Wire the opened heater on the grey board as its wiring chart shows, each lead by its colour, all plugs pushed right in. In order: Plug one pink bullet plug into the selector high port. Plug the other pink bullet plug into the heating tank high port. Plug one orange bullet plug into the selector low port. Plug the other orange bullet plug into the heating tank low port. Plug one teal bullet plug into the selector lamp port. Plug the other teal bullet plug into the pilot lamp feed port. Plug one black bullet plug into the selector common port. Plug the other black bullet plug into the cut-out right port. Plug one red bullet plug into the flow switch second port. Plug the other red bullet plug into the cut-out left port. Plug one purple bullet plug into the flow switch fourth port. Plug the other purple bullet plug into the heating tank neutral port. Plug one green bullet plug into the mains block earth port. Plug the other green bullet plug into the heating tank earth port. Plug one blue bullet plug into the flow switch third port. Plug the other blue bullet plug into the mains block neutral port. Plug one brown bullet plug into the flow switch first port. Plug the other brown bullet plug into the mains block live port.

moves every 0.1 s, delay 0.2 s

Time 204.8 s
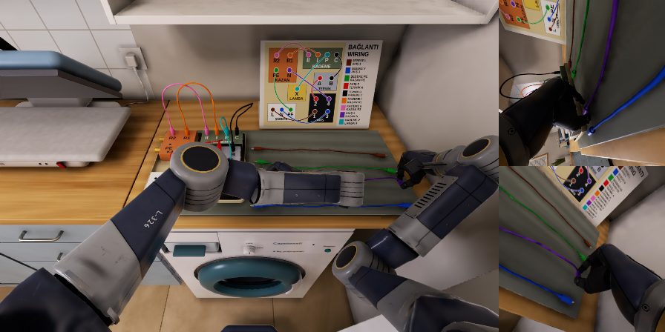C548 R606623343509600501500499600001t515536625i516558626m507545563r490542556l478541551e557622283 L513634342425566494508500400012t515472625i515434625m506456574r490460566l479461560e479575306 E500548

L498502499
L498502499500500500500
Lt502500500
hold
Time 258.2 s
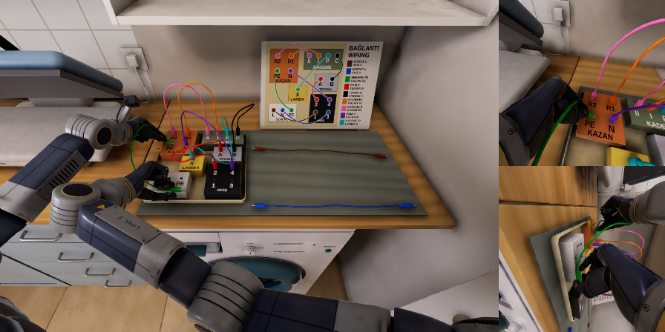C548 R447624337565572524466500594011t515528624i515565626m507543574r490541566l479539559e493597265 L431620385555579527547497412000t514460625i517450625m507456568r490459560l478460555e387589274 E500548

hold
Rt500504500i501493500
Rt500504499i501493498
Rt501513496i503484494m500500497r500500498l500501498
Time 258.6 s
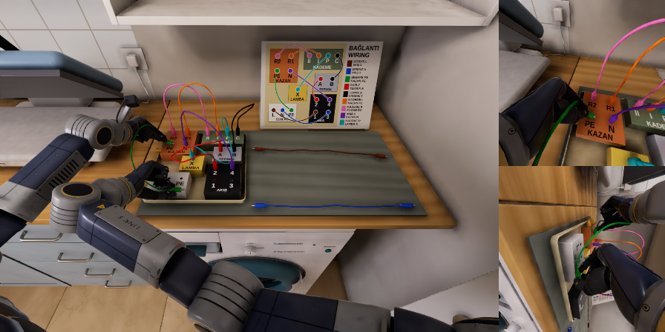C548 R447624337565572524466499594004t515533624i515560626m506544574r490541566l479539559e493597265 L431620385555579527547497412000t514460625i517450625m507456568r490459560l478460555e387589274 E500548

Rt503522491i505476488r500500497l501500497
Rt503524490i505475488m500500497l501501497
Rt504525490i505475489m500500497r500500497l501501498
Rm500500497r500500497l501501498
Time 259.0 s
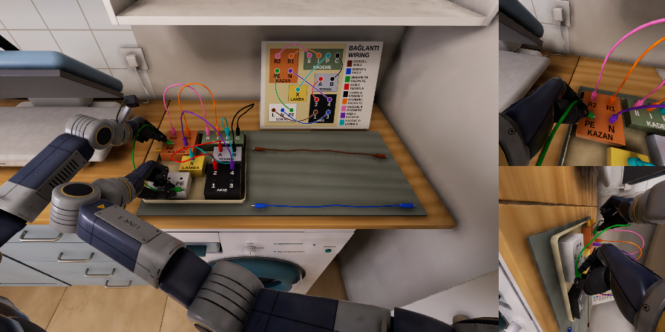C548 R447624337565572524466500594001t515534624i516556625m507544572r490541564l479539558e493597265 L431620385555579527547497412000t514460625i517450625m507456568r490459560l478460555e387589274 E500548

Rm500500497l500500498
Rm500500497r500500497l500500498
hold
R503501498m500500497r500500497l500501498
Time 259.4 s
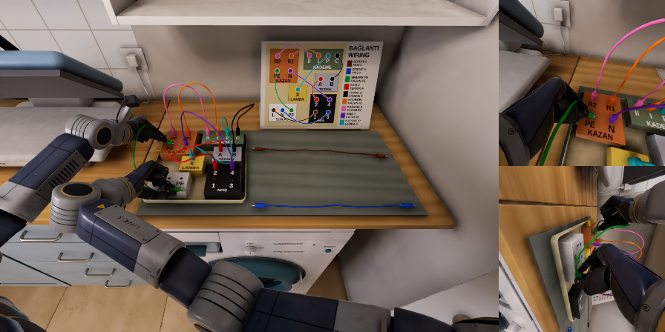C548 R447624337565572524466500594000t514535624i516556626m507544569r490540561l479540554e493597265 L431620385555579527547497412000t514460625i517450625m507456568r490459560l478460555e387589274 E500548

R506494494
R509484490t505525490m500500497r499501498l500501498
R511473485501501501500t504519493i503484493m500500497r499501498
R513469481502503503500t504512496i502490496
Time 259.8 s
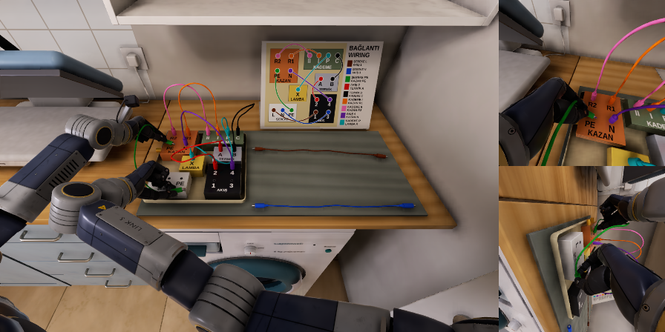C548 R449622336565572524466500594000t514534624i516555626m507544565r491540558l479541552e493599264 L431620385555579527547497412000t514460625i517450625m507456568r490459560l478460555e387589274 E500548

R512472484504506507500t504514496i502489496m500501498r500501499l500501499
R510479489506509510500t503516495i502486495r500502499
R508484492506511511500t503518493i503483493
R506487494506511511500t502516494i502485494
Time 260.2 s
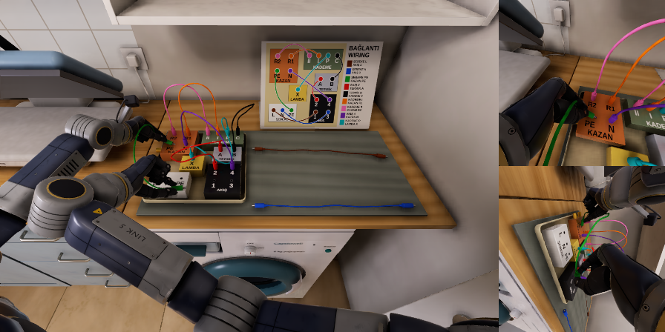C548 R453610330560576523472493596001t516534624i516556626m507545563r490542556l478542551e494602262 L431620385555579527547497412000t514460625i517450625m507456568r490459560l478460555e387589274 E500548

R505490496505508509500t502512496i502489496
R504493497504506506500
R504493497505508508500
R505492497506510511500
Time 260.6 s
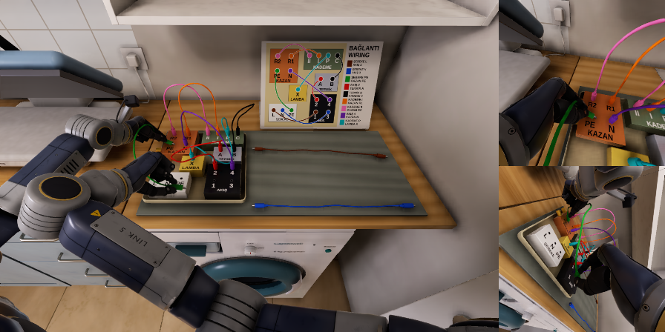C548 R455606328552582522486483598001t516534624i516556626m507545562r490543556l478542551e495603260 L431620385555579527547497412000t514460625i517450625m507456568r490459560l478460555e387589274 E500548

R506492498507511512500
R505492498507511512500
R504493498507511512500
R504494499507511512500
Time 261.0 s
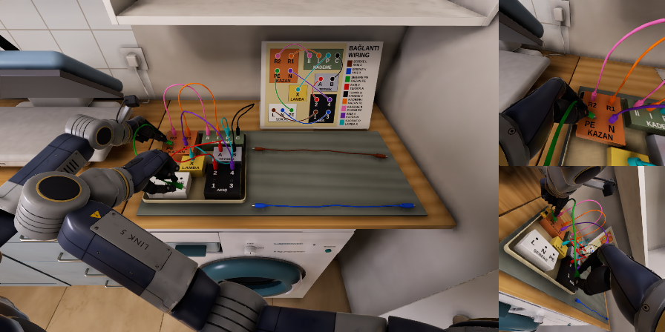C548 R456603327542588523504473596002t516534624i516556626m507545562r490543556l478542551e495604260 L431620385555579527547497412000t514460625i517450625m507456568r490459560l478460555e387589274 E500548

R504496500507511512500
R503497501507511512500
R503497501508511512500
R503498501508511512500
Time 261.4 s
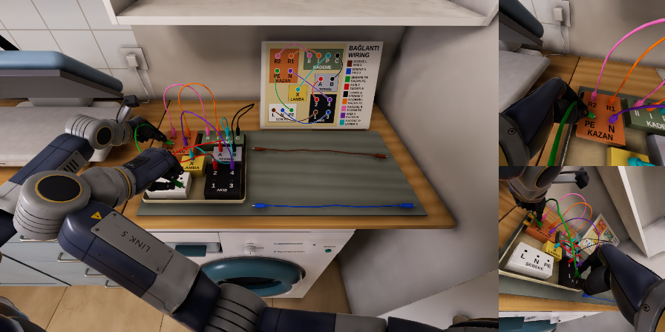C548 R457601327528592527528465589002t516534624i516556626m507545562r490543556l478542551e495604259 L431620385555579527547497412000t514460625i517450625m507456568r490459560l478460555e387589274 E500548

R502500502507511513500
R501500503507511513500
R501501503507511512500
R501502504507511512500
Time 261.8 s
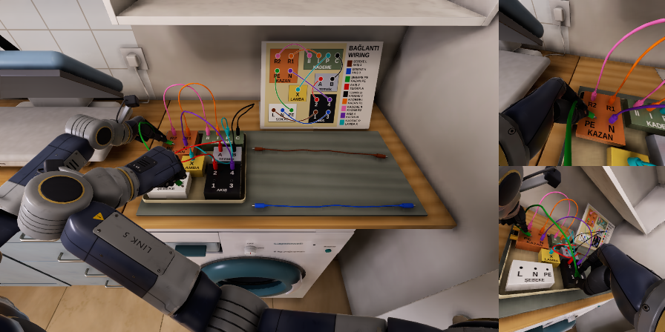C548 R457600329515593534550463578002t516534624i516556626m507545562r490543556l478542551e495605259 L431620385555579527547497412000t514460625i517450625m507456568r490459560l478460555e387589274 E500548

R501503505507511512500
R500504505507511513500
R499505505507511513500e497497497
R499505505507511512500
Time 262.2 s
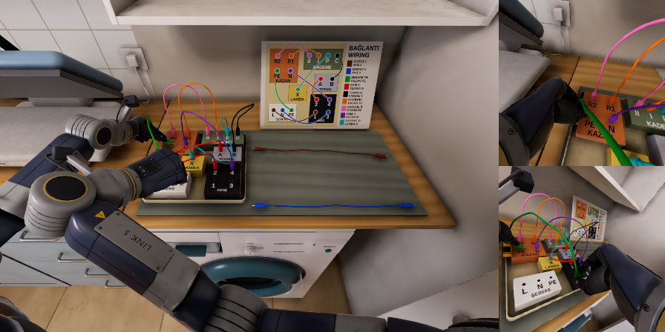C548 R456602332504590543569467564002t516534624i516556626m507545562r490543556l478542551e495605259 L431620385555579527547497412000t514460625i517450625m507456568r490459560l478460555e387589274 E500548

R498506506507511511500
R499506506507510511500
R500505505505507509500 Lt501492498
R500505504504505507500
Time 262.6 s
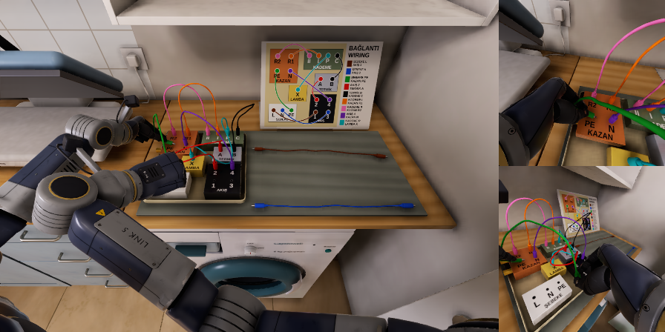C548 R455604335496585552584475547002t516534624i516556626m507545562r490543556l478542551e494603258 L431620385555579527547497412000t514460625i517450625m507456568r490459560l478460555e387589274 E500548

R498506505505507509500
R497509507506510511500
R497511509507511512500
R497511510507511512500
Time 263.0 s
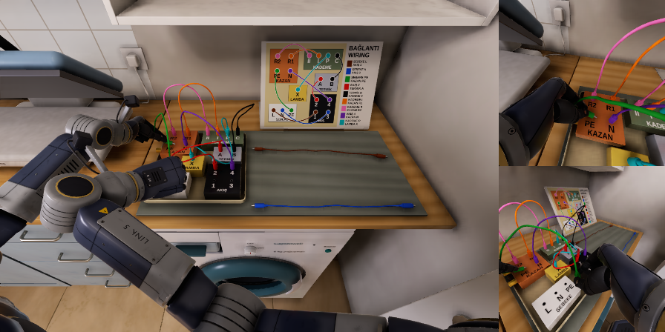C548 R454607338491580560592484536002t516534624i516556626m507545562r490543556l478542551e494603258 L431620385555579527547497412000t514460625i517450625m507456568r490459560l478460555e387589274 E500548

R498511509506510511500
R499509507505508510500
R500505503503504506500
R501501500501501502500
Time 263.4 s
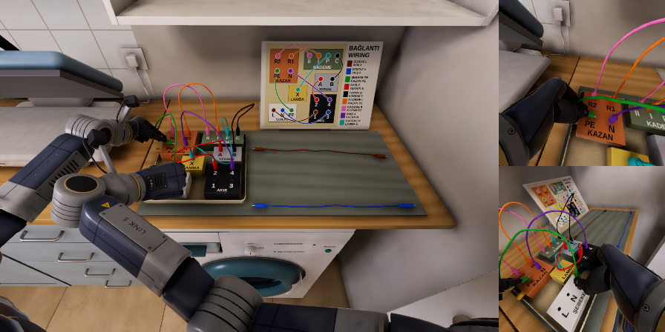C548 R452612343488571569598497519002t516534624i516556626m507545562r490543556l478542551e493600260 L431620385555579527547497412000t514460625i517450625m507456568r490459560l478460555e387589274 E500548

hold
hold
R502500501501497497500t503514495i502487495 Li501506498
R502502504502494493500 Lt501491497i501507498
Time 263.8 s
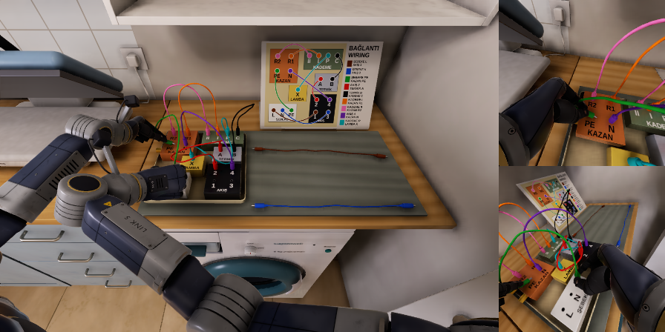C548 R452613344488570571599501517002t516534624i516556626m507545562r490543556l478542551e493600261 L431620385555579527547497412000t514460625i517450625m507456568r490459560l478460555e387589274 E500548

R502503506502493491500t502515495 Lt501490497i501508497r500499499l500500499
R503504506502492490500 Lt501489497m500499499
R503505504501494493500 Lt502488497i502510497m500499498r500499498l500499498
R502505502501497496500 Lt501490497i501509497
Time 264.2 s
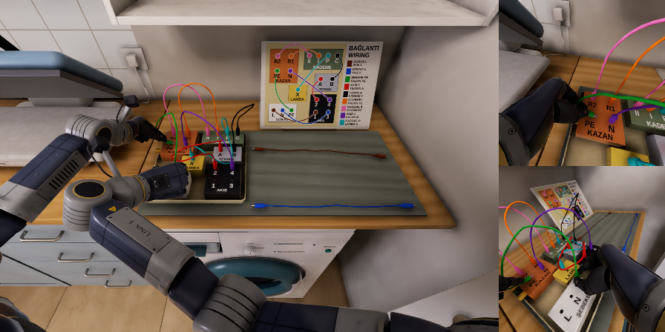C548 R452614346489569571596489525002t516534624i516556626m507545562r490543556l478542551e494602261 L431620385555579527547497412000t514460625i517449625m507456568r490459560l478460555e387589274 E500548

R501503500 Lt502489496i502510496m500500498r499500498
Lt502488496i502511496m500500498r499499498l500500499
Lm500500498l500500498
Lm500500498r500499498
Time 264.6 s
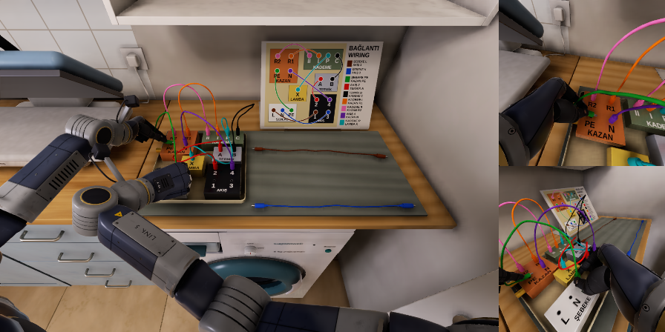C548 R453617347490569571594484530001t516534624i516556626m507545562r490543556l478542551e496604262 L431620385555579527547497412000t514459625i517449625m507455565r490458558l478459553e387589274 E500548

hold
Li501511496
Ll501499500
hold
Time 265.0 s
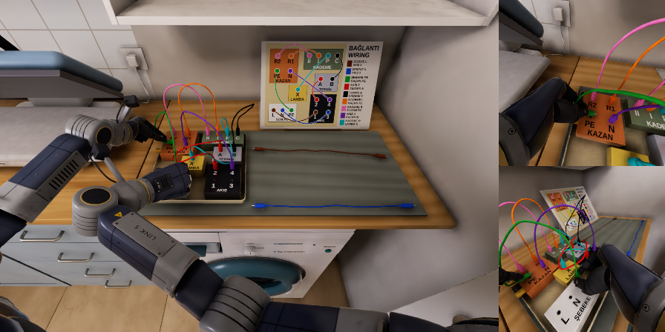C548 R452616347490569571594484530001t516534624i516556626m507545562r490543556l478542551e496605262 L431620385555579527547497412000t514459625i518449626m507455563r490457556l478459551e387589274 E500548

hold
hold
hold
hold
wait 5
